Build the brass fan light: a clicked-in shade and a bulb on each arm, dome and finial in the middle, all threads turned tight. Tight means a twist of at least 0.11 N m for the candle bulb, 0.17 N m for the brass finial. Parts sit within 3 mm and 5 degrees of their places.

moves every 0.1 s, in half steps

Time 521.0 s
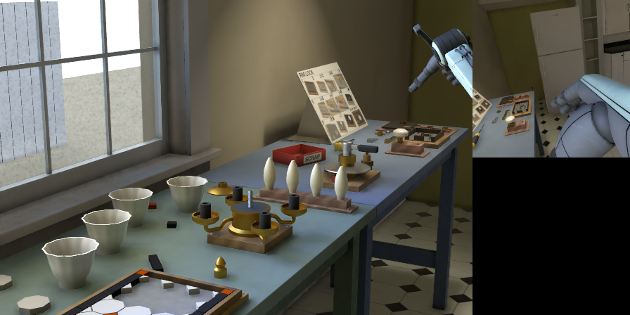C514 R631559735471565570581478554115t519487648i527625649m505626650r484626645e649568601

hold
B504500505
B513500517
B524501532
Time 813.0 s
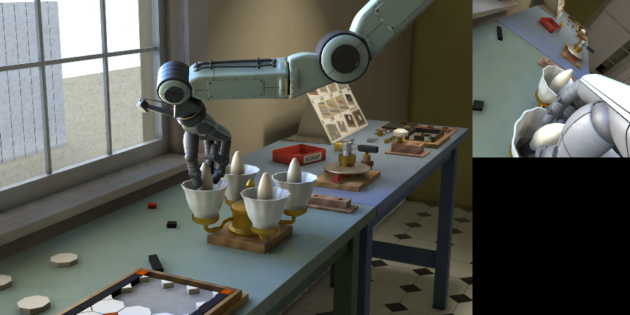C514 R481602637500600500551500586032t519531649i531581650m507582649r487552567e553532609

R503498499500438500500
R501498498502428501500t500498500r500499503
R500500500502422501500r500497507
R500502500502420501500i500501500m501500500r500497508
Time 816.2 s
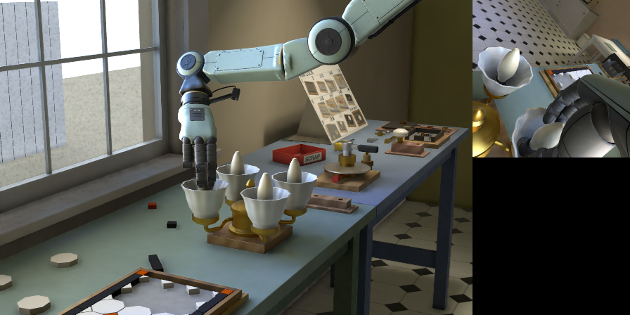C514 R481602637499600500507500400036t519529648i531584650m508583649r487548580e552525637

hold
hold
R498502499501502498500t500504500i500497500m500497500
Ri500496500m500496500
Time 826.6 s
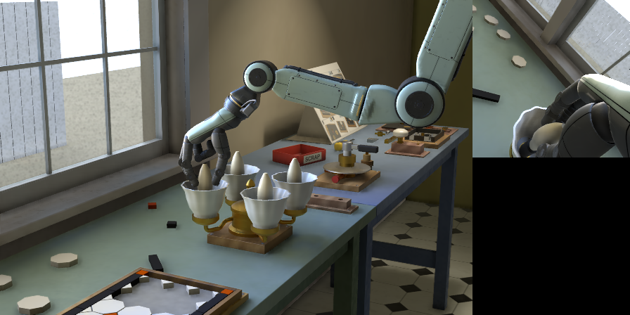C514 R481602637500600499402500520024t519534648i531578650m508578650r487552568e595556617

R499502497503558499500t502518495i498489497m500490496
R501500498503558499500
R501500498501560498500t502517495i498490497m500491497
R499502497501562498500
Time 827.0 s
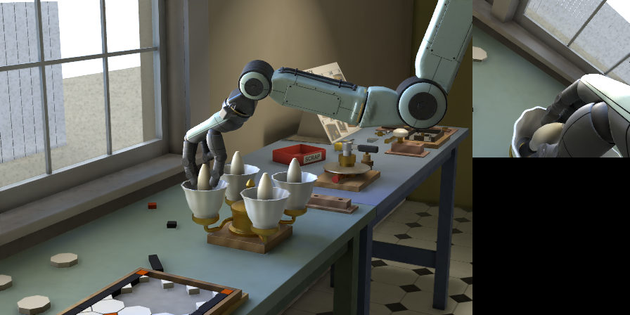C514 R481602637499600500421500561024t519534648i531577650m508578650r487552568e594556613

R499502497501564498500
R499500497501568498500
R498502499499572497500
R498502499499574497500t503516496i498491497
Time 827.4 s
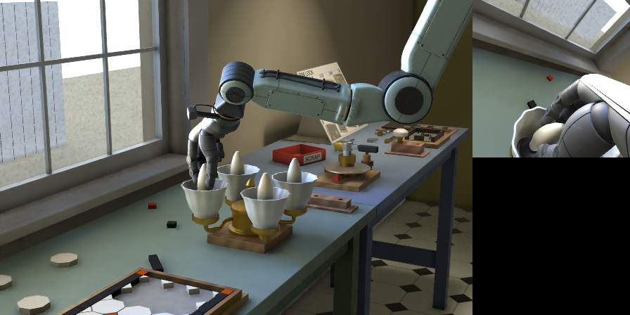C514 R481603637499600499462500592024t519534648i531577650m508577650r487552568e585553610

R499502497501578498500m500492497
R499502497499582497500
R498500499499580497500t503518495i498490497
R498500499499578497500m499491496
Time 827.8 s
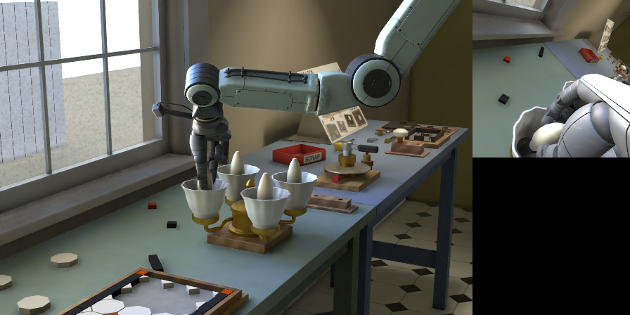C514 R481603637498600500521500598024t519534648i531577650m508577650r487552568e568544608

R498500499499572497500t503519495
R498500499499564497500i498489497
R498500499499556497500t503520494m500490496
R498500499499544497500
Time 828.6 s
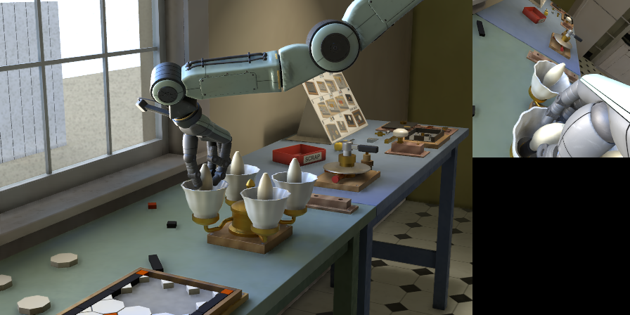C514 R481603637499600500567500574024t519534648i531577650m508577649r487552568e547526610

Rt502511497i499494498m500494498
R500500500498498499500t500501500i500499500m500499500
R500500500498496499500t500499500i500501500m500501500
hold
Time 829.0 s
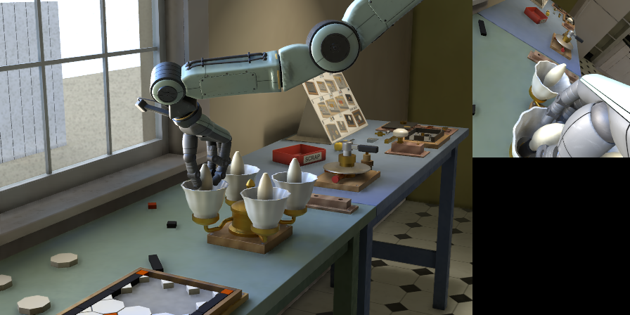C514 R481603637500600500566500575027t519532648i531579650m507578650r487552568e548526610

R498502499500496500500t500500499i500501500m500501500
R499500497500492500500t500499500i500501500m500501500
R501500498500478500500t500496500i500504500m500504500
R500500500500458500500m500505499
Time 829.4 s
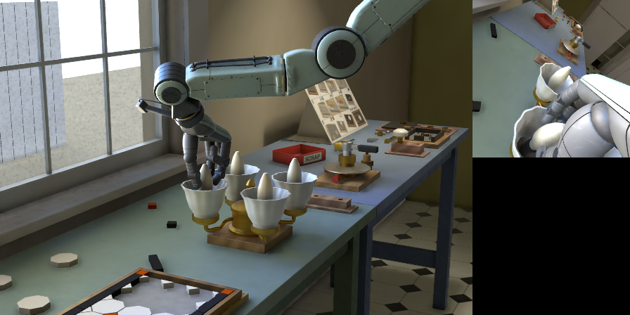C514 R481603637500600500556500583033t519530648i531582650m507582650r487552568e550529609

R503500499502446501500t500498500
R503500499502438501500m500501500r500498505
R503502499500430500500r500499506
R500502500500424500500r500499506
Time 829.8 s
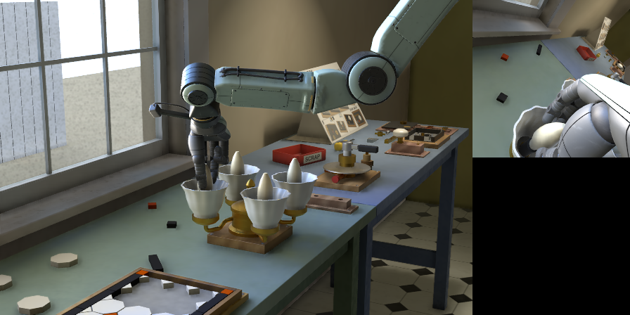C514 R481603636500600499509501600035t519529648i531583650m507584649r487551573e566542608

R502502501502422501500t501500501r500499506
R502500501501422503500r500498505
R502500501499424502500m501500500r500498504
R502500501499426502500r500499502
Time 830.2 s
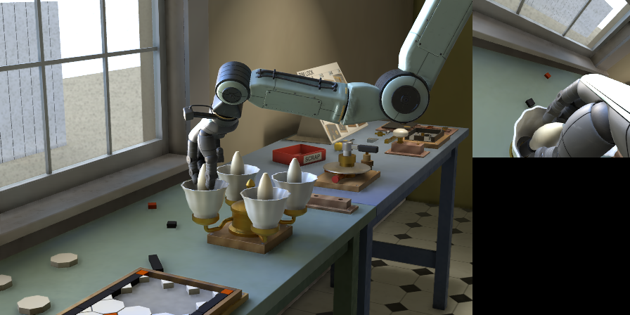C514 R481603636501600500453500588036t519529649i531583650m508584649r487548579e583552610

R500502500501430503500
R500502500501434503500
R500500500500436500500
R499500502500438500500
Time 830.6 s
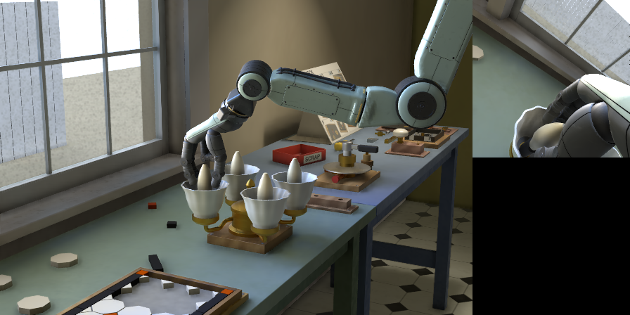C514 R481602636500600501416500554035t519529649i531583650m508584649r487548580e593555613

R499502502497442501500
R499502502497442501500
R502502501499442502500
R502500501499442502500
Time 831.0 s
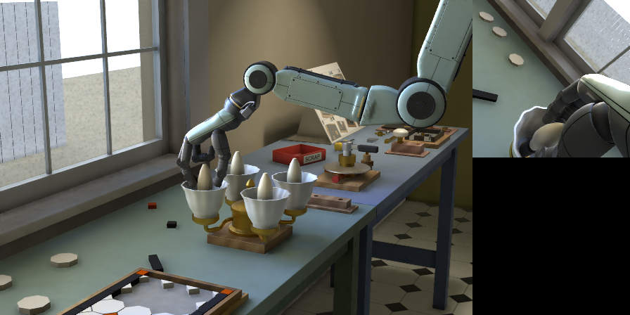C514 R481603637499600501401499512035t519529649i531583650m508584649r487548580e595556616

R500500500498442499500
R499500502498440499500
R499500502498440499500
R499500502498436499500
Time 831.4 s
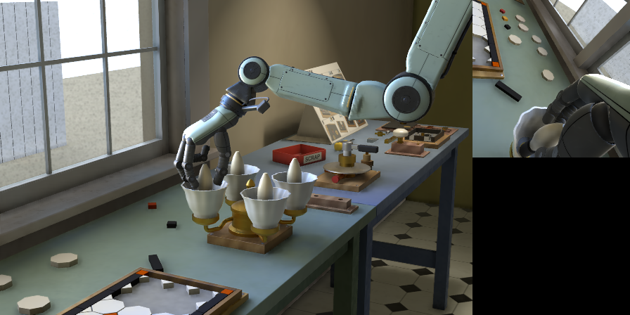C514 R481603637500600500406500467035t519529649i531583650m508584649r487548580e590554621

R499500502500432500500
R499500502500428500500
R500500500498424499500
R499500502499422497500
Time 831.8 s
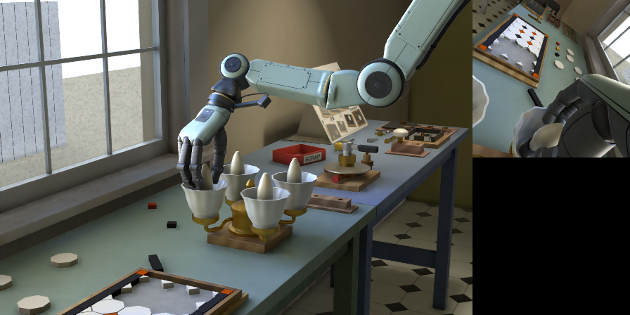C514 R481603637499600500437500422035t519529649i531583650m508584649r487548580e578547629

R499500502499424497500
R500498500498426499500
R500498500500434500500
R498498499501442498500
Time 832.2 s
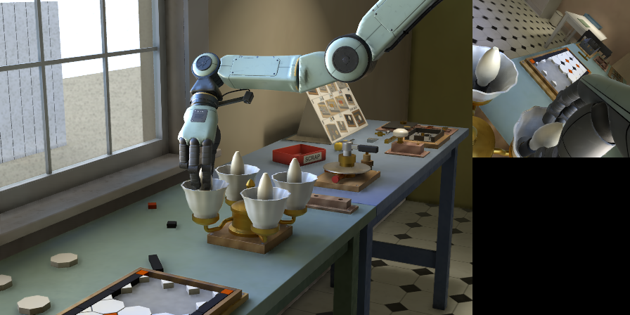C514 R481603637499600500486500401035t519529649i531583650m508584649r487548580e561535636

R498500499501448498500
R500498500501462498500
hold
hold
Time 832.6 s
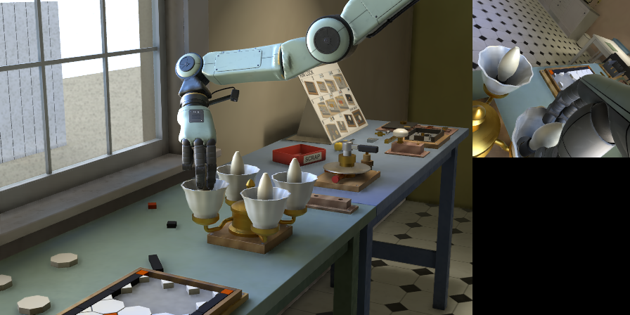C514 R481603637500600500508500400035t519529649i531583650m508584649r487548580e551525637

hold
R500500500500500500500
Rt500503500i500497500m500499501
R498500499500502500500t500506500i500494500m500496501
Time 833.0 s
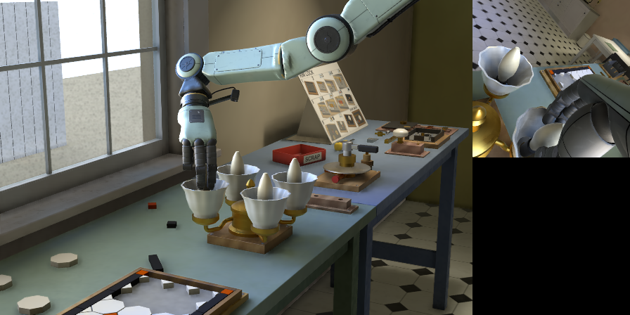C514 R481603637500600500508500400033t520531649i531582650m508583650r487548580e551524637

Rt500506500i500494500m500495500
R503500499500502500500t500501500m500494500
R503500499500504500500t501516495i499492497m499494497r500500498
R500500500500510500500t503529490i498487495m499489495r500500496
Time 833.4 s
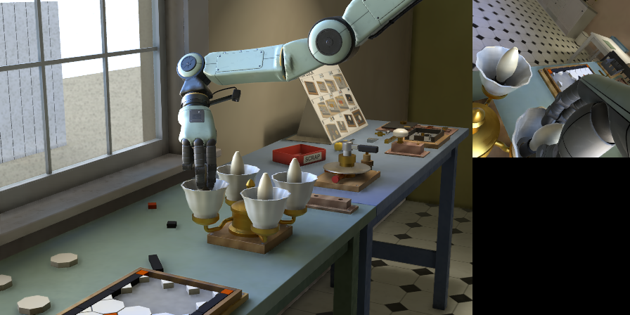C514 R481603637500600500505500400025t519534649i531577650m508578649r487548578e552526637

R500500500500520500500t503524493i498490497m499492496
R501500498500536500500t502518495i498492498m500494498r500500496
R501500498499552502500t502518495i498491498r500500497
R501500498499560502500t502519494m500493497r500500497
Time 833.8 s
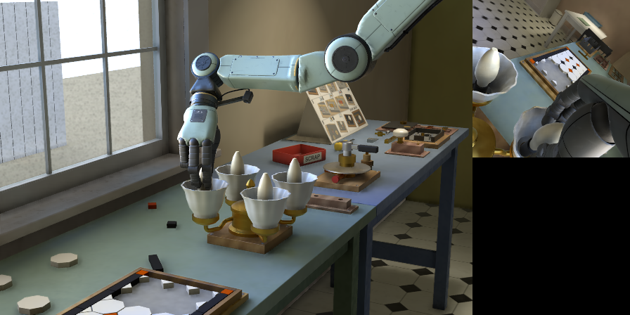C514 R481603637500600500474500404025t519534649i531578650m508578649r487548573e561535636

R501500498500566500500t503521494i499490497m500492497r500501497
R500500500500574500500t503523492i498489496m500491496r500501497
R501500498500576500500t503524492i498488496m500490496r500501497
R501500498502576501500t503523493i498488497r500501497
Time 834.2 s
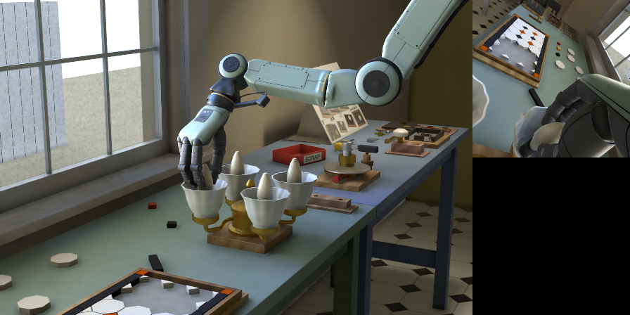C514 R481603637501600500427500432024t519535648i531578650m508579649r487550569e577547629

R499500497502574501500t503525492i498487496m500489496
R499500497501572503500t504526492i498486496m500488496r500502499
R501500498501570503500t504525492i498487496m500489496
R499500497500566500500t504524493i498488497r500501499
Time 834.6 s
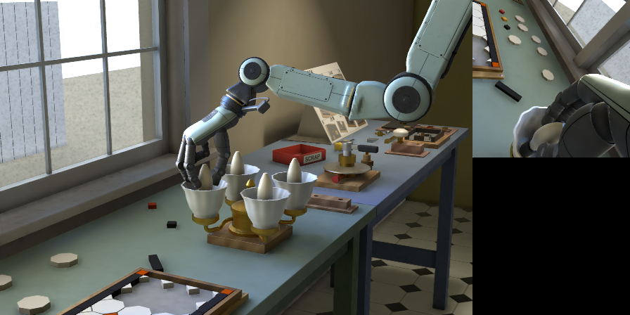C514 R481603637500600499402499479024t519535648i531578650m508579650r487552568e590554621

R498500499501562498500t504522493i498489497m499490496
R498500499503558499500t504521494m499491497
R499500497502558501500t503520494i498490497
R498500499500558500500t503519495m500492497
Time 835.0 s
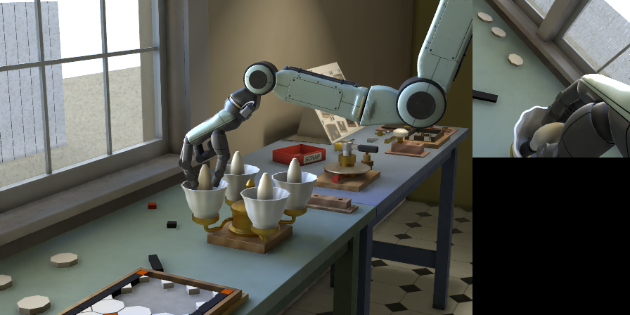C514 R481603637499600499403500524024t519535648i531578650m507578650r487552567e595556616

R498500499500558500500t503518495
R498500499503558499500m500493497
R498500499503560499500
R498500499501564498500
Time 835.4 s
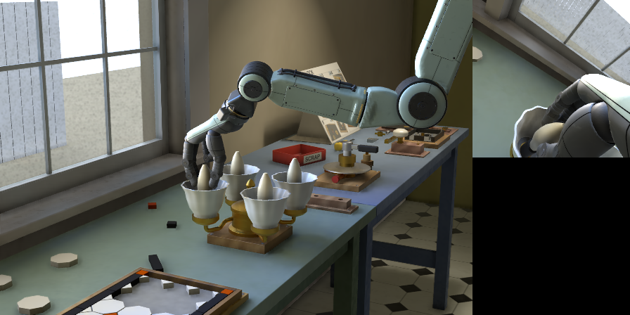C514 R481603637499600500424499564024t519535649i531578650m508578649r487552567e594556613

R498500499501566498500
R498500499501568498500
R498500499501572498500
R498500499499576497500
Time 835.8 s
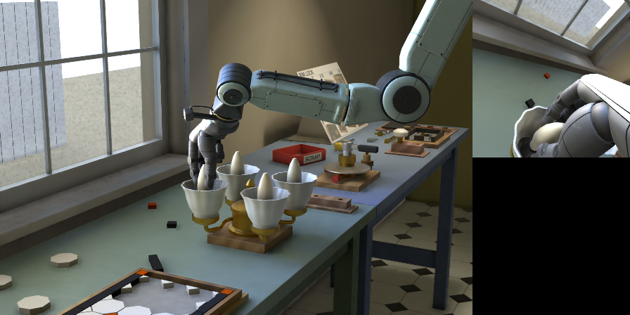C514 R481603637499600500460500592024t519535649i531578650m508578649r487552567e584552610

R498500499499580497500
R498500499501582498500
R500500500499578497500
R500500500499574497500t503520494m500492497
